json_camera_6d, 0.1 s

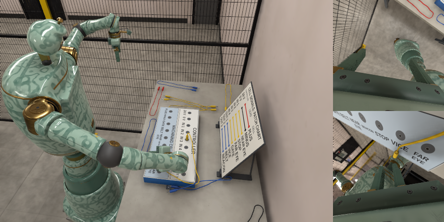R -71 217 1126, -59 3 81, -1 100 -4, 21. L -299 -349 1449, 2 74 67, 12 66 -74, 110. Base. Camera 1024, -2 -74 -67
{"right": {"position": [-0.071, 0.217, 1.126], "rotation": [0.810, 0.032, 0.585, -0.011, 0.999, -0.040], "gripper": 0.021}, "left": {"position": [-0.299, -0.349, 1.449], "rotation": [0.992, -0.098, 0.075, 0.121, 0.660, -0.741], "gripper": 0.110}, "base": [0.000, 0.000, 0.000]}

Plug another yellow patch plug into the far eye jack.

{"right": {"position": [-0.076, 0.214, 1.132], "rotation": [0.785, 0.256, 0.564, -0.113, 0.955, -0.276], "gripper": 0.021}, "left": {"position": [-0.299, -0.350, 1.449], "rotation": [0.992, -0.099, 0.074, 0.121, 0.660, -0.741], "gripper": 0.110}, "base": [0.000, 0.000, 0.001]}
